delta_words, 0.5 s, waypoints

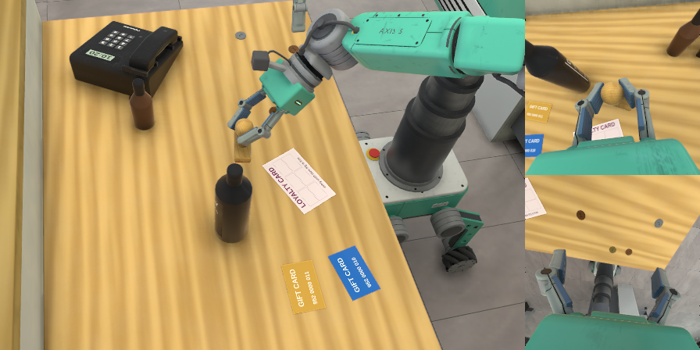R 101 660 826, 0 100 0, -21 0 98, 116. L 19 722 574, -66 67 -35, -48 -1 88, 23. Camera 840, 6 83 56, 100 -8 0

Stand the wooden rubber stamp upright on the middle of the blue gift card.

R near 1 tipaway 0 L right 103 up 1 near 61 ccw 7 tipright 1 close 23
